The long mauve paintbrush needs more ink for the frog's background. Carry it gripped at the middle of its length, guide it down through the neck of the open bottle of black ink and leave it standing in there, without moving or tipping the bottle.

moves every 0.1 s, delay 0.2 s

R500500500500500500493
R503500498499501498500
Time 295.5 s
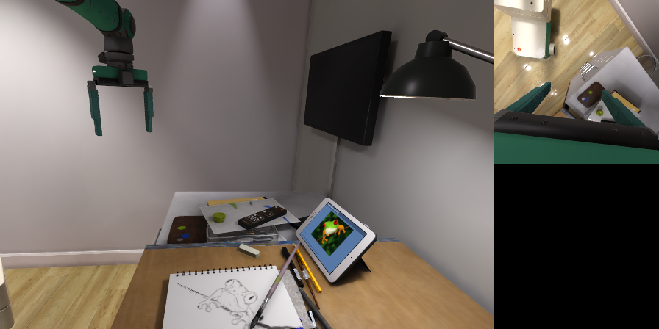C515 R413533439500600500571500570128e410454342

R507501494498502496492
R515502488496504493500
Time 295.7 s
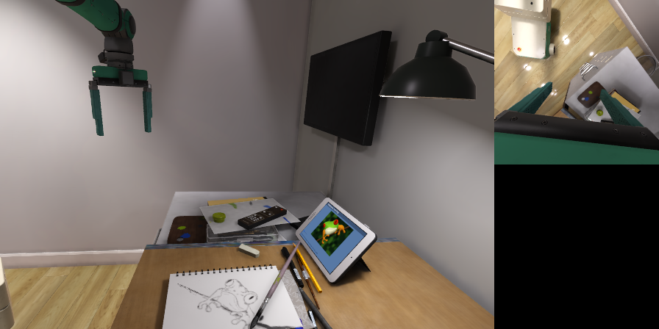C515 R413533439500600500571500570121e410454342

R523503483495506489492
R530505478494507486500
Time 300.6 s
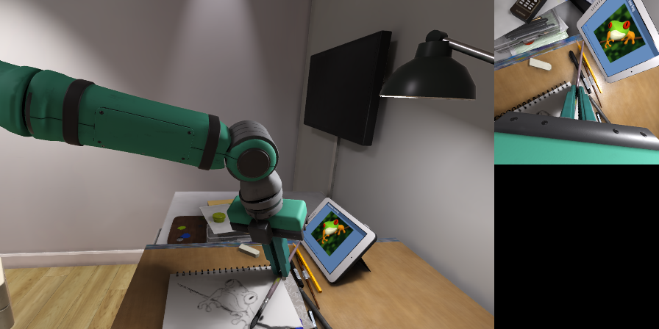C515 R520586364528592527589486456007e406498335

R501491500501501499500
R502481499502502497500
R504468496506503494500
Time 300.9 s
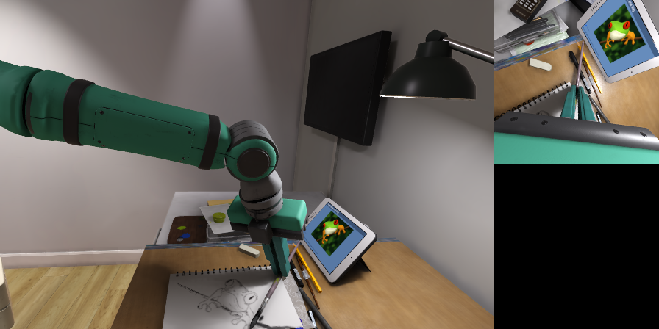C515 R520586365528592527589486456007e406498334

R506460493510504491500
R508458491512506489500
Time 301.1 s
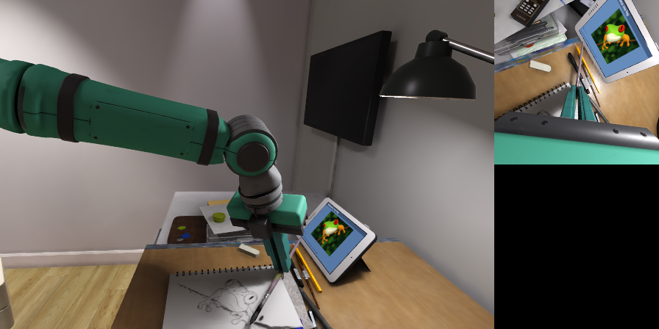C515 R521583364531591528588484455007e406497330

R508461490513507488500
R507465487514507487500
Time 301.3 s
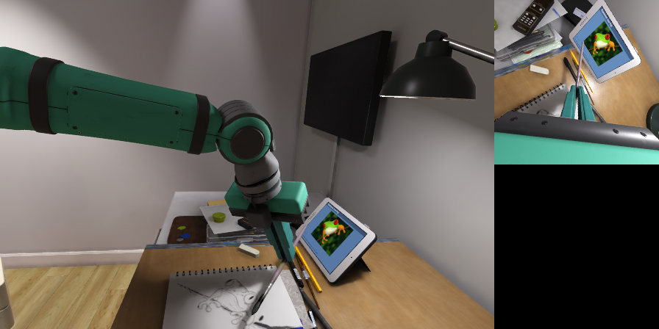C515 R522574363537587532585482451007e403495319

R507468485514507486500
R507471484514507486500
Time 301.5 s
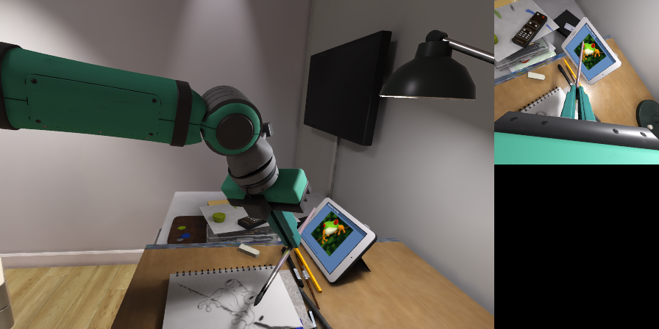C515 R524566361546581538581480445007e399495310

R506473483513507487500
R505477482513507487500
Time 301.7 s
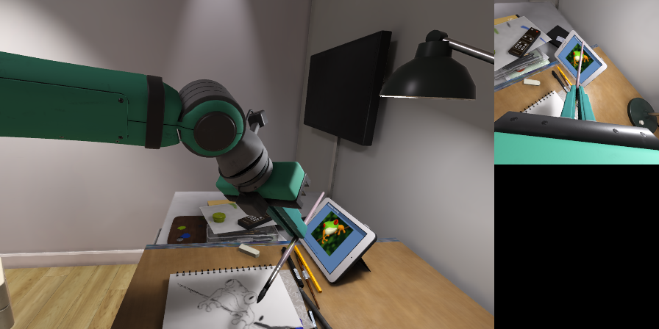C515 R526559358555571543576479438007e393497302

R504478481513506487500
R503482480514506487500
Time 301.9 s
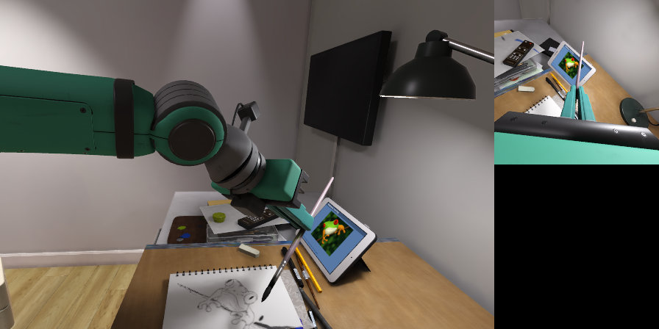C515 R527553354564562546570478432007e388501296

R501483479514507486500
R500485478513508486500
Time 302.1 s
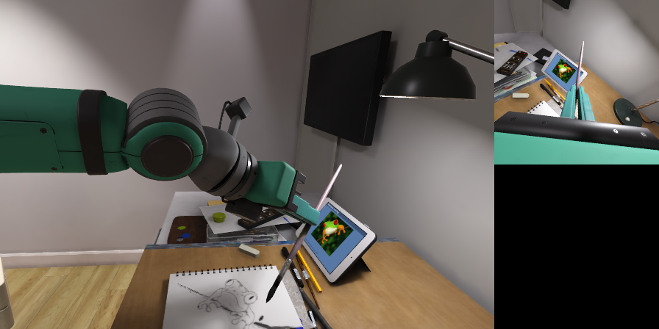C515 R528548350571551549565479427007e384506292

R499486477513507487500
R498489478513507487500
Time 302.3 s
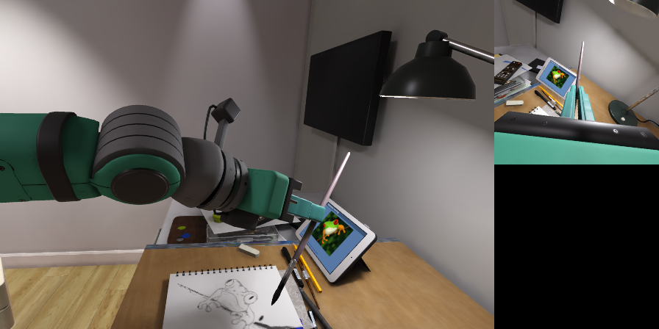C515 R529545346578539550559481422007e379513290

R497491478513507487500
R496492477513507486500
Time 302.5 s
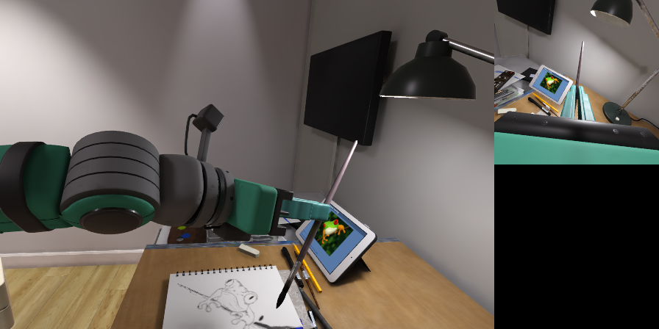C515 R529541341583527549554484417007e374520290

R494494477513507486500
R493498479513507487500
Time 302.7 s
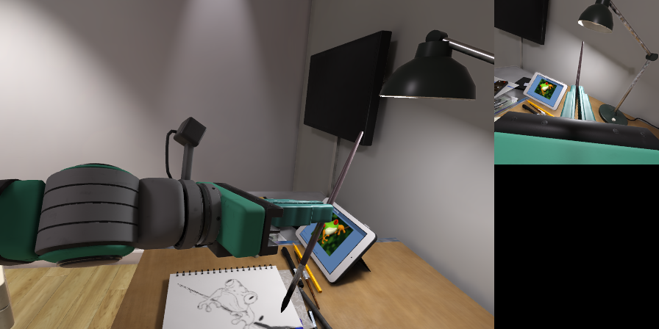C515 R528539336588514546548488413007e369530293

R493500482511507489500
R494501487508505492500
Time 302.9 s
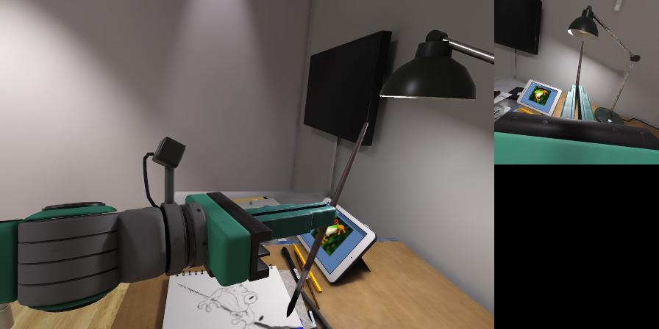C515 R527538331590502543543492410007e366540300

R495500492506503494500
hold
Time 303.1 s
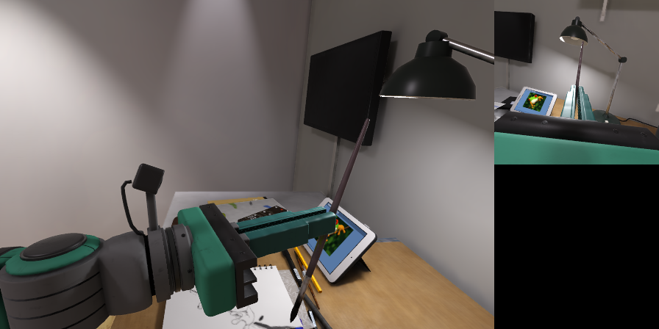C515 R526538327592491538538497407007e363547307

R500500500
hold
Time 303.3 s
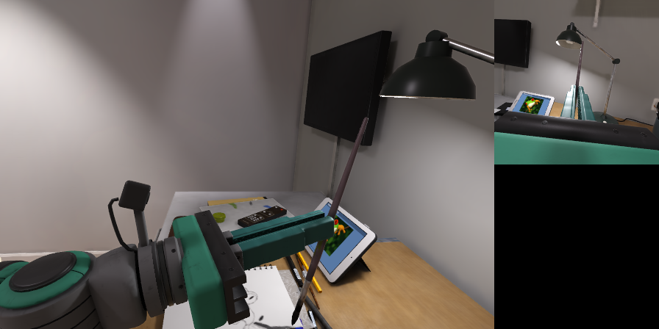C515 R525538324593485535535500406007e363550311

R500500500
R500501500
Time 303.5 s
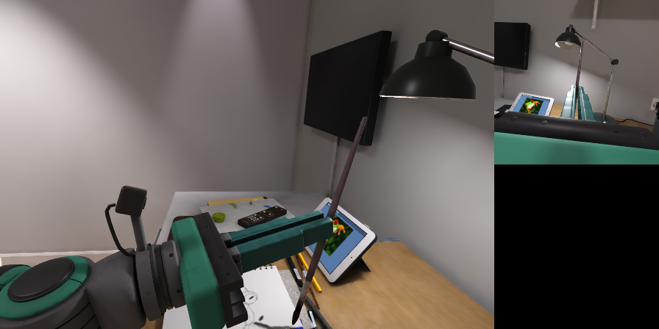C515 R525538324592484535535500406007e363551312

R500506499500500501500
R501510499499500502500
R501513499499501503500
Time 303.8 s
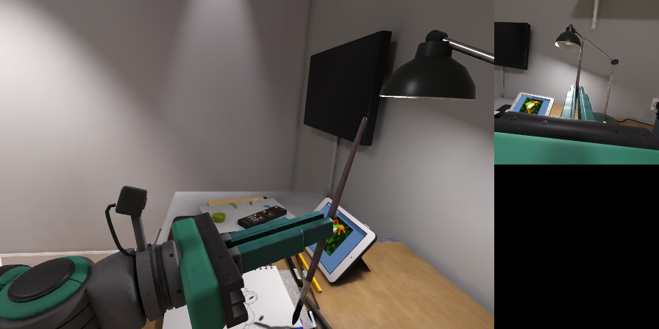C515 R525538324592484535535500406007e363551312

R501514500499500503500
R500515500499500503500
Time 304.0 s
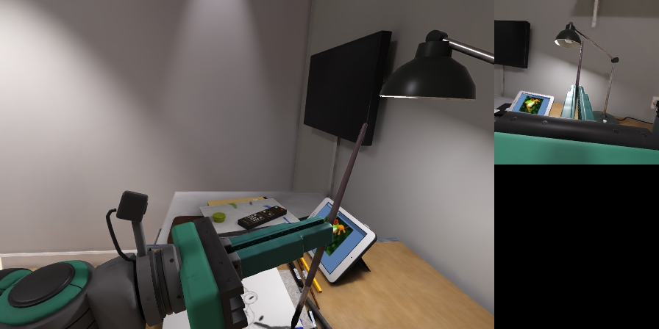C515 R525540324593486535535500406007e363551312

R500515500499500503500
R499516500499500503500
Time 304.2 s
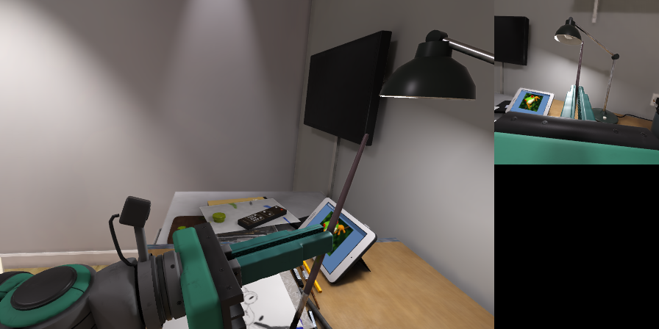C515 R525543324593488534535500406007e362551312

R499515500499500503500
R499514500499500503500
